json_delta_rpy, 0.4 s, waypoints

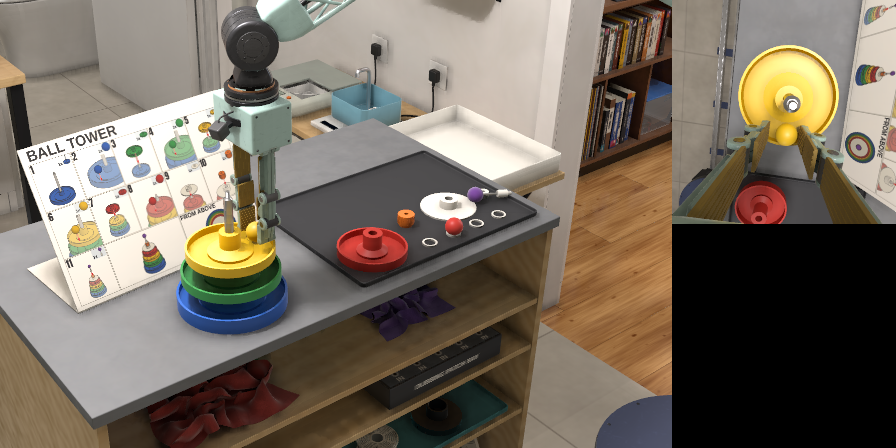R 983 279 1007, 0 0 -100, 68 -73 0, 48. Base. Camera 731 1785 1888, 6 -86 -50, -100 -8 1

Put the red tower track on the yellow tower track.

{"arm": {"position": {"x": -13.4, "y": -10.1, "z": 20.1}, "rotation": {"roll": 0.1, "pitch": 0.0, "yaw": 0.1}, "grip": 0.32}, "base": {"forward": -0.1, "left": -0.1, "turn_left": 0.0}}
